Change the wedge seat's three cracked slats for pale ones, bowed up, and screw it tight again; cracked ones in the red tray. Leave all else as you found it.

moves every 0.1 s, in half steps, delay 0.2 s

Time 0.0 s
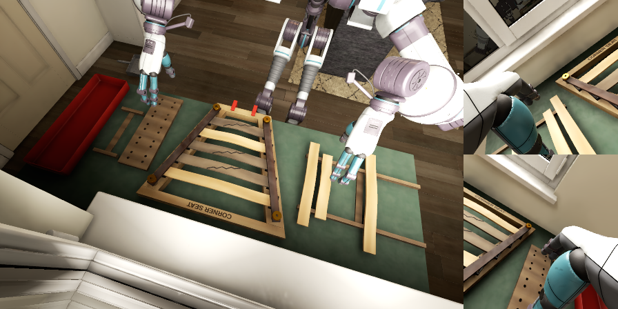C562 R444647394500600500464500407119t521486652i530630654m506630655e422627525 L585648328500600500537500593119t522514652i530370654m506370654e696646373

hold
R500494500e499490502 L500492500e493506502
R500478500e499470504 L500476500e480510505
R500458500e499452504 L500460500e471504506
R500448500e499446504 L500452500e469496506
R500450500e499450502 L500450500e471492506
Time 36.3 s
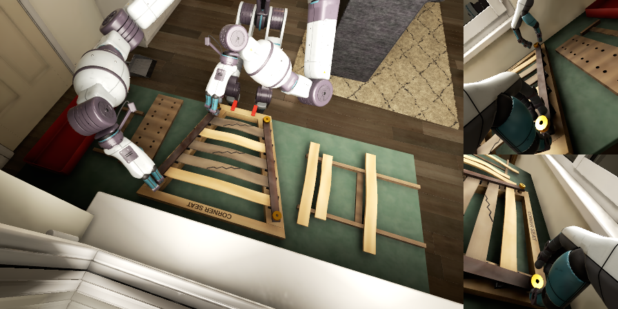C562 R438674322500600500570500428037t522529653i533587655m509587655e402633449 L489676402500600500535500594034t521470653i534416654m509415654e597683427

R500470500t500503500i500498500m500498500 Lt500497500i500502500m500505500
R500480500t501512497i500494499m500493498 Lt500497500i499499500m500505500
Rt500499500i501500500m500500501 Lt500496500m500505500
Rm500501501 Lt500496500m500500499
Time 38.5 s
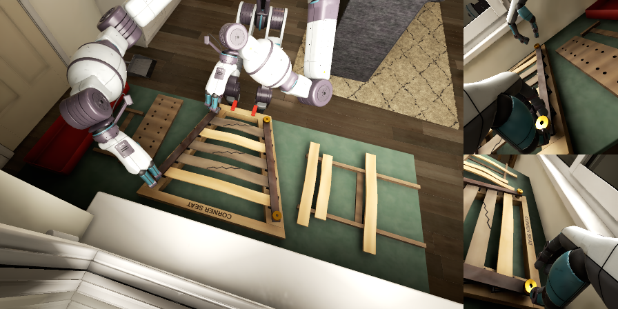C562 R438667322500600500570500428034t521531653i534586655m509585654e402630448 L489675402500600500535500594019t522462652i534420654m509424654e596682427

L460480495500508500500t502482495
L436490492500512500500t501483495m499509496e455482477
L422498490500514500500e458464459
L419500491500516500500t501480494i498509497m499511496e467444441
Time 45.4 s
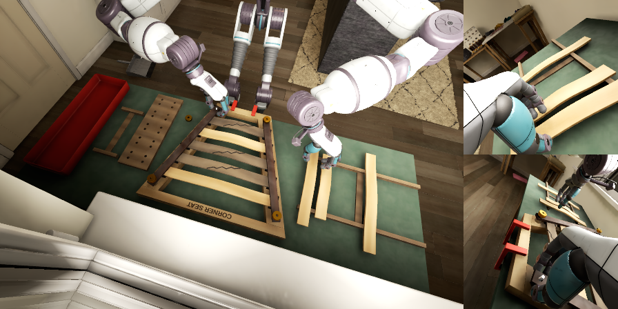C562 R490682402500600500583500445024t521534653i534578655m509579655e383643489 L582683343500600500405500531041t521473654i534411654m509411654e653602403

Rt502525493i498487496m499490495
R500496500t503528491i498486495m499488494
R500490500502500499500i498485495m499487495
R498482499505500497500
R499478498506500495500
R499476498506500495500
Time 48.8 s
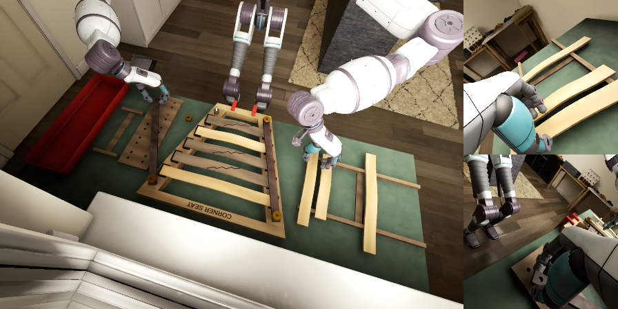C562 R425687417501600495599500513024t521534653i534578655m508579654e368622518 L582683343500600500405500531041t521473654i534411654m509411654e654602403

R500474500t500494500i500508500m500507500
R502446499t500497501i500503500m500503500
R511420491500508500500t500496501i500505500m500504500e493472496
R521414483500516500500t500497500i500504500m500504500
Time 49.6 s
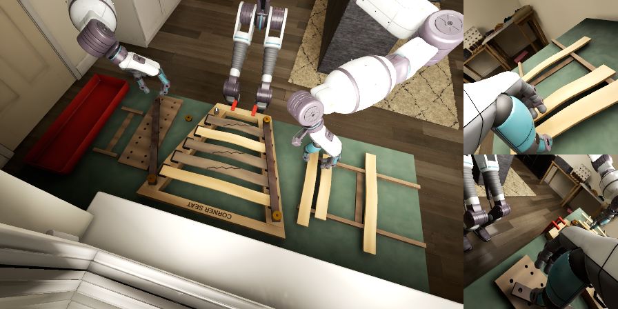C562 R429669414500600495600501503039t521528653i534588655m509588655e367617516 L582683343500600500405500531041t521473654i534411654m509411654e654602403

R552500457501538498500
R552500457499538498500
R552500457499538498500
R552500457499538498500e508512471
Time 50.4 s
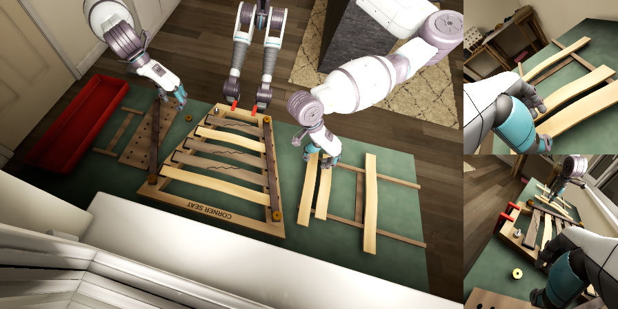C562 R450667396499600497587499451040t521527653i534588655m509588655e371624504 L582683343500600500405500531041t521473654i534411654m509411654e654602403

R553500455499538498500
R553500455499538498500
R552500457500538500500
R552500457500538500500
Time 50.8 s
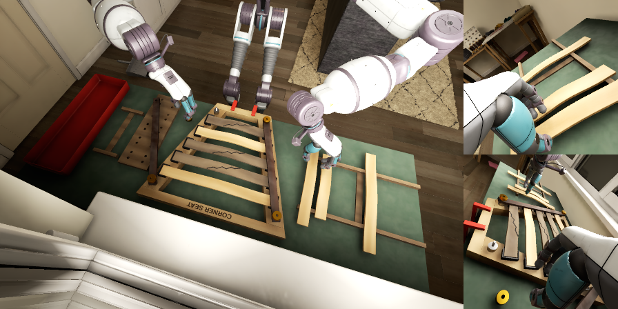C562 R461667387499600498571499429040t521527653i534588655m509588655e375630495 L582683343500600500405500531041t521473654i534411654m509411654e654602403

R552500457500538500500
R553502455500538500500
R553502455500538500500
R553502455498538499500e551526431
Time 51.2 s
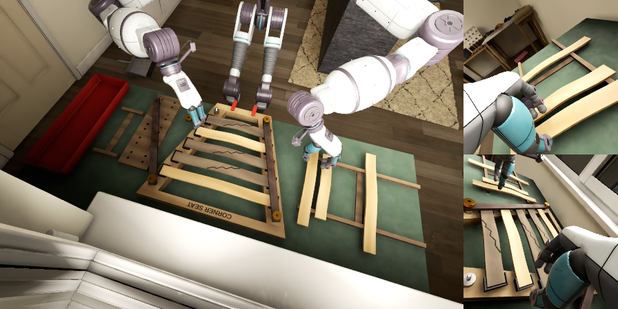C562 R471667378499600499549499413040t521527653i534588655m509588655e382636483 L582683343500600500405500531041t521473654i534411654m509411654e654602403

R552500457498538501500
R552500457499538502500
R552500457500538500500
R553502455500538500500
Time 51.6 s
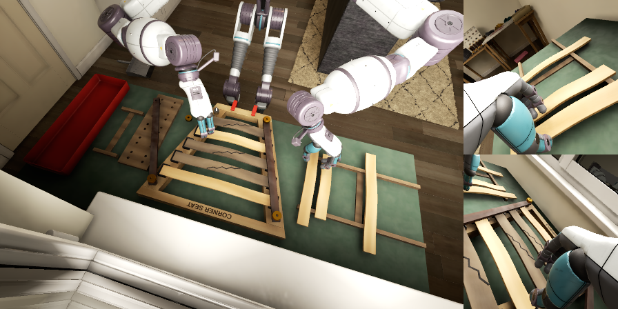C562 R482667369500600499524499403040t521527653i534588655m509589655e392642469 L582683343500600500405500531041t521473654i534411654m509411654e653602403

R554502457500538500500
R552504457499538502500
R552514457499538502500e576512437
R549526460501536502500
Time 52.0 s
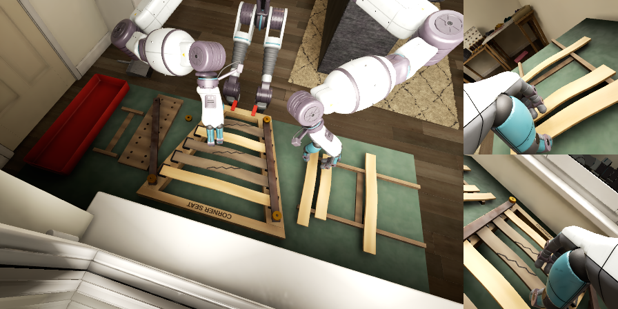C562 R492666360500600500497500400040t521527653i534588655m509589655e406647455 L582683343500600500405500531041t521473654i534411654m509411654e654602403

R533542472501526502500
R517550484500512500500
R504538495
hold
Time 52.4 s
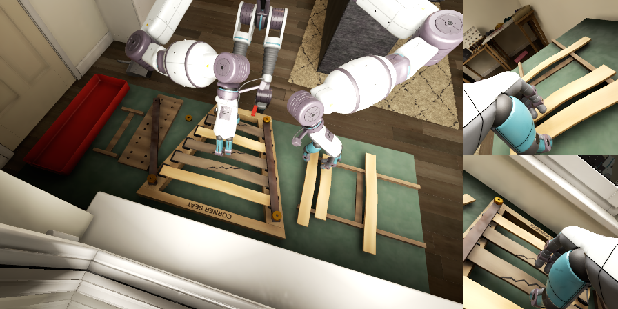C562 R502671352500600501473501404041t521527653i534588655m509589655e420650444 L582683343500600500405500531041t521473654i534411654m509411654e653602403

hold
R502500501499502502500
hold
R500500500500500500500
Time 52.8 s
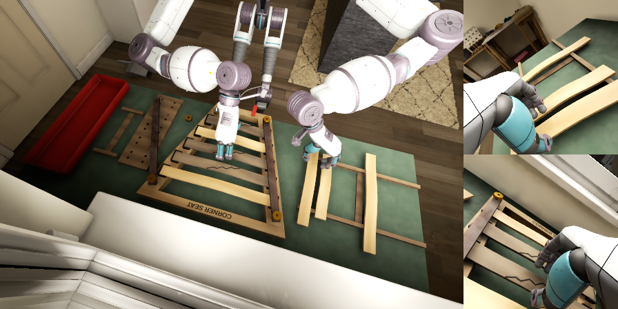C562 R502675351500600500472500404041t521527653i534588655m509589655e421653445 L582683343500600500405500531041t521473654i534411654m509411654e653602403

R498502501 L498502499
R498512499 L493516502
R500524500 L491532504
R502532501 L493534502
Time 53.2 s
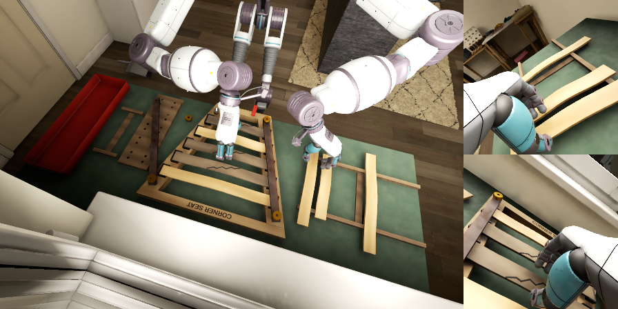C562 R502675351500600500471500404041t521527653i534588655m509589655e421653445 L582683343500600500405500531041t521473654i534411654m509411654e653602403

R502530501t501502501i500498500m501498500 L496522501
R500520500t501505501i500494500m501495500 L491508504500494500500
R500510500 L486504506500488500500
Rt500506500i500499500m500498500 L481502507500484500500
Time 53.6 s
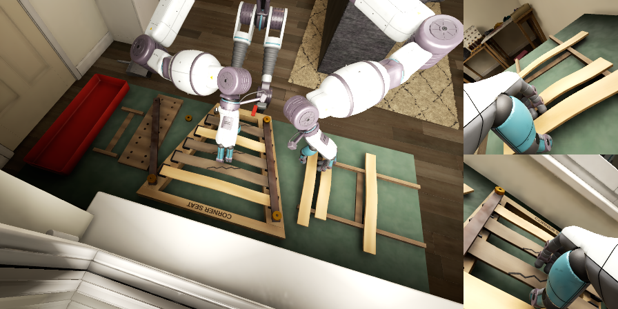C562 R502681351500600500471500404040t521528653i534588655m509588655e422655447 L580689343500600500405500531041t521473654i534411654m509411654e652605403

Rt500506498i499497499m499498499 L482504505500486500500
Rt501516496i499492498m499493498 L489504503500492500500
Rt502525493i498487497m499488496 L496506501t500497500i500501500m500502500
R502498501501500502500t503526492i498486496e500490492 L501506498t500494500i500504500m500505500
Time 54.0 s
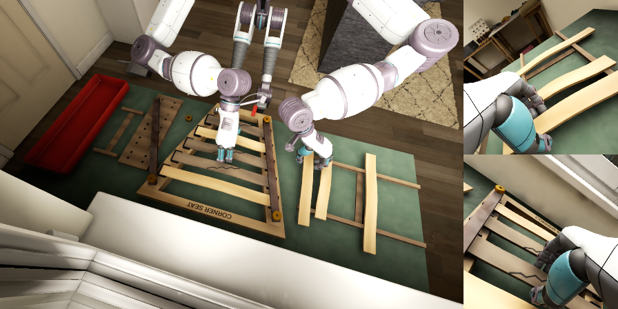C562 R502682351500600500471500404035t521531654i534586655m509586655e422656447 L577689345500600500402500522041t521473654i534411654m509411654e648607401

R502492501503500505500t503526492i498486496m499487495 L501506498t500494500
R502486499502500507500 Lt500494500i500504500m500505500
R500486500502500507500 Lt500495499i500501500m500502499
R495492503m500488496 Lt501486497i499505499m500506498
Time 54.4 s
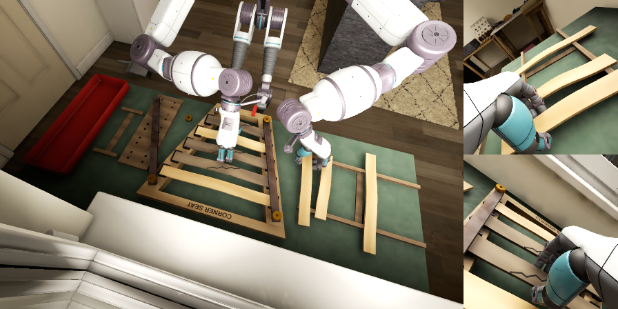C562 R503682351498600500471500404032t521532653i533585655m509585654e422654446 L576690345500600500402500521035t521470654i534414654m509414655e647607400

R489498503t502520495i499489498m500491497 Lt502476493i498510498m499511496
R487504502501500498500t500507499i500496499m500497499 Lt502474492i498512497m499512496
R491508502499500496500t500499500i500501500m499500500 L502496501t503474492i499513497m499514495
R498512501499500496500m500501500 L502478501e502484499
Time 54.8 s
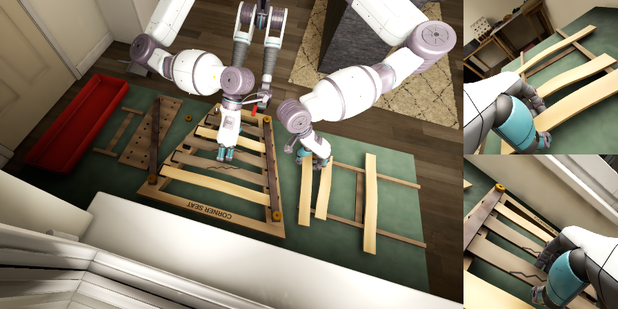C562 R502680352495600501472500404032t521532653i533585655m509585654e422653445 L576690345500600500402500521033t521468653i533414654m509414655e647608400

R500512500t501506499i500497500m500498500 L500456500e506474500
R498512501t502517496i499492498m500494498 L500444500e506470500
Rt502525493i499487497m500489496 L500448500e501464496
Rt503528492i499486496m500487495 L500468500
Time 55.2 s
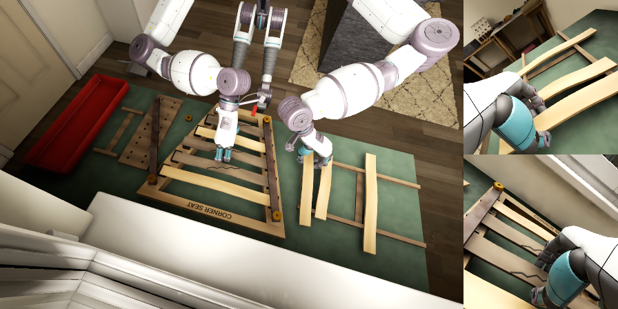C562 R501682352497600501472500404035t521530653i533586655m509586654e421654447 L577686345500600500402500521032t522467653i534414655m509414654e648605400

hold
Rm499488496 L501500498
R500502500 L501500498
R498496501501500502500
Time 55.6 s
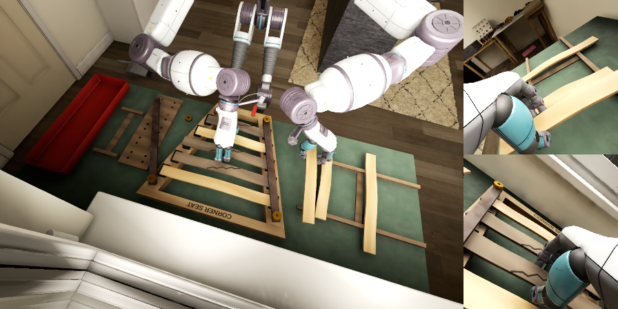C562 R500682352497600501472500404032t522532653i534585655m509585654e421655447 L577679345500600500402500521032t522467653i534414655m509414654e649600400

R493492502501500504500
R484488504501500504500
R477490506501500504500
R471492508
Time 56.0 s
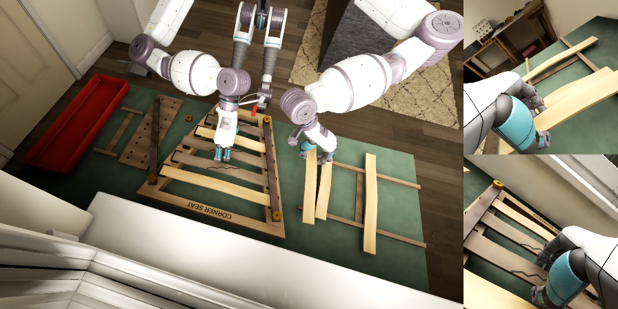C562 R500681352496600501471500404032t522532653i534585654m509585654e420654446 L577679345500600500402500521032t522467653i534414655m509414654e649600400

R468492510e475488514
R470480510
R475468507501500498500
R479460507499500496500
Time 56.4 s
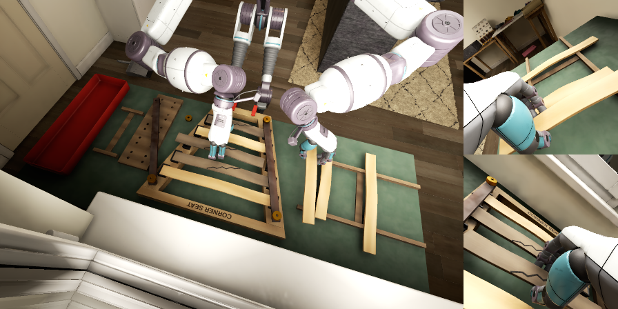C562 R494680354494600502471500404032t521532653i534584654m509585654e417653448 L577679345500600500402500521032t522467653i534414655m509414654e649600400

R484460506499500496500
R489472503
hold
hold
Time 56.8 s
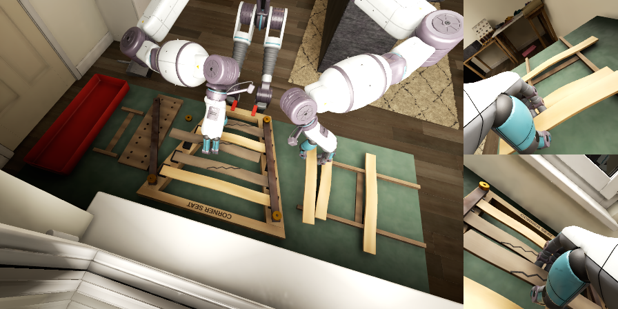C562 R490672355496600501471500404032t521532653i534585654m509585654e413650450 L577679345500600500402500521032t522467653i534414655m509414654e649600400

Lt501475493
R496498501500502500500 L498496501
R473498507500508500500 L482476503496508501500
R446498516498518499500e470496525 L465456505491518502500e493464494
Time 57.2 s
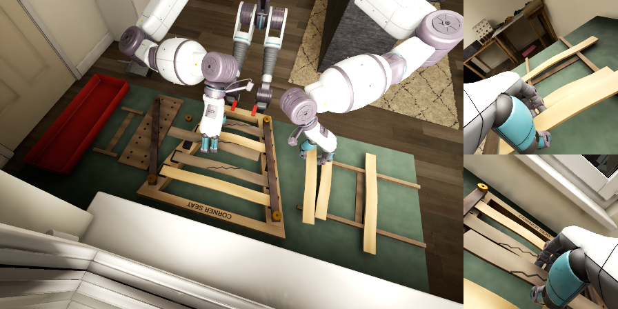C562 R489671355496600501471500404032t521532653i534585654m509585654e412649450 L577679345500600500402500521032t522467653i534414655m509414654e649600400

R417498522498526499500e458494538 L450444506489528501500e490444491
R398498529501532498500e453494547 L443446509489534501500e490450493
R392498529501536498500e455496549 L443460509493538504500e495468496
R392498529500536500500e456494550 L448478506494538505500
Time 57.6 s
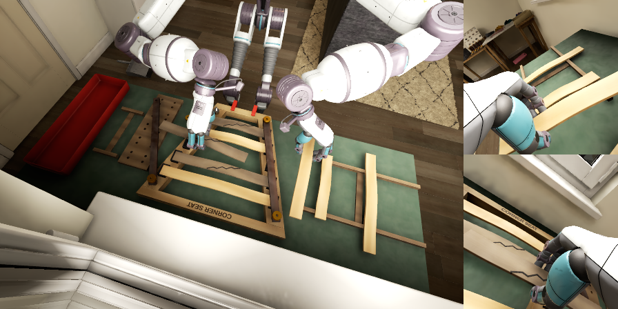C562 R477671358497600501458499409032t521532653i534585654m509585654e407649455 L569671345499600495406501535032t521467653i534415655m509414654e648594399

R394498528499536502500e459492549 L453490505497538503500
R392498529499536502500e461490547 L453494505497538503500
R390498529500536500500e462490545 L453496505499540504500
R390498529500536500500e464490546 L453498503498540506500
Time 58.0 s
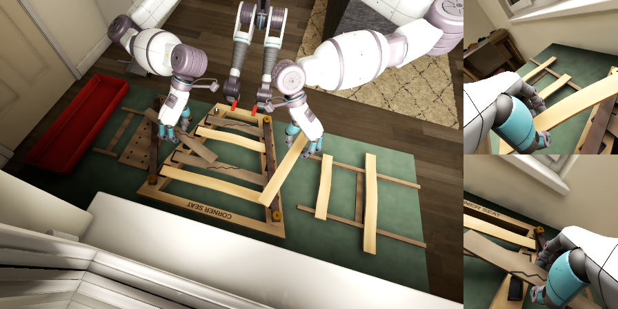C562 R455670364498600501436499423032t521532653i534584654m509585654e398648465 L558666347495600493419500559032t521467653i534415655m509414654e646589398

R390496529500536500500e466486544 L455500504498538506500
R392496529499536502500e469486543 L455502504498538506500e507512506
R392498529499536502500e471486542 L455502504499538504500e507516504
R392496529500536500500e474486540 L455502504499540504500e507512504
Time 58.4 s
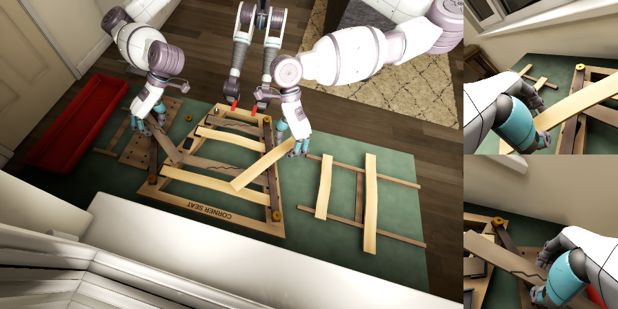C562 R432670370499600501419500442032t521532653i534584654m509585654e390646475 L548666348490599494439499579032t521467653i534415655m509414654e647588398

R390496529500536500500e474484538 L453498505498540506500e505502504
R392498529500536500500e477484537 L453500505498538506500e505502504
R392498529499536502500e478484533 L453500503498538506500e503502505
R390496529499536502500e480484532 L455502504498538506500e503502503
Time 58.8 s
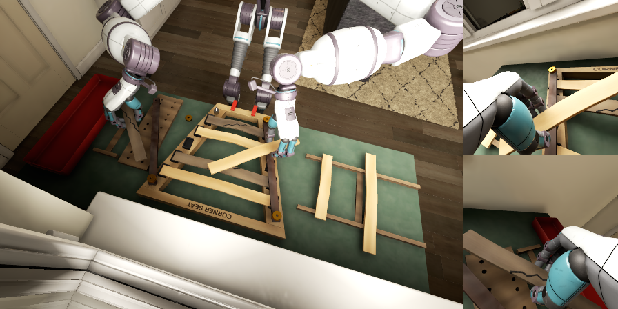C562 R409670376500600501407500464032t521532653i534584654m509585654e384643484 L538666349486599496463498593032t521467653i534415655m509414654e647590399

R392498529500536500500e483484529 L455502504498540506500e504502501
R392496529500536500500e485484525 L455500504498540506500e502502501
R392498529499536502500e486484521 L453500503499538504500e498502499
R390498529499536502500e486484519 L453502503499538504500e497502497
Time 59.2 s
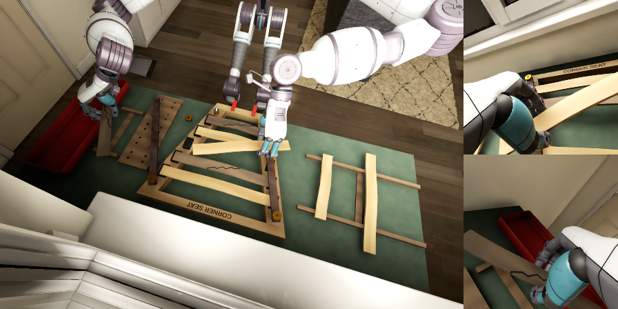C562 R387669382500600501401500490032t521532653i534584654m509585654e380639492 L529666350483599500490499600032t521467653i534415655m509414654e647590399

R392496529499536502500e489484516 L451502503498538506500e495500496
R396502528500534500500e492488512 L453502503498540506500
R414518523499528502500e495496509 L456504502498540506500
R439538518499520502500e500506508 L458508502501538504500
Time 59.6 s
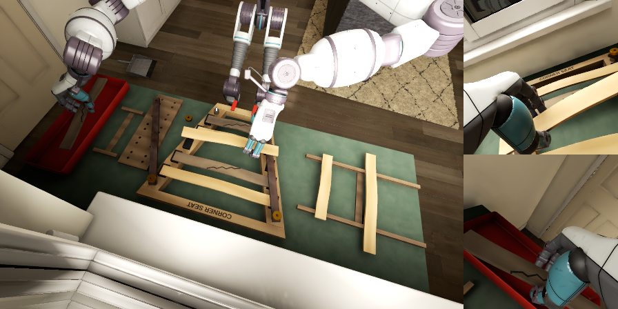C562 R364669388500600500401500516032t521532653i534584654m509585654e377636496 L519667351482598503518500598032t521467653i534415655m509414654e646590398

R469552508499512502500e504514507 L464524502501530504500
R487550501 L473536500501522504500t503475492i498513496m500513496
R500534500 L487550501
L496546499499504502500
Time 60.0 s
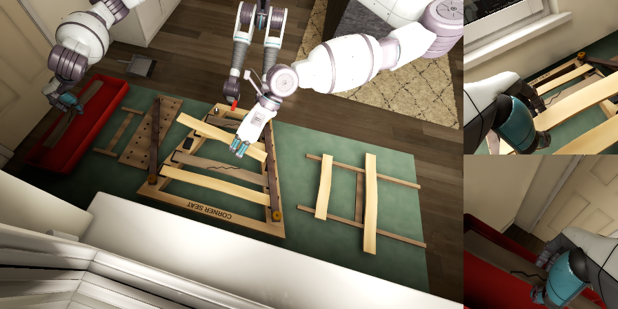C562 R353677391500600500404500528032t521532653i534585654m509585654e377637498 L510669352481598508542501591032t521467653i534415655m509414654e643590397

L500528500
hold
hold
hold
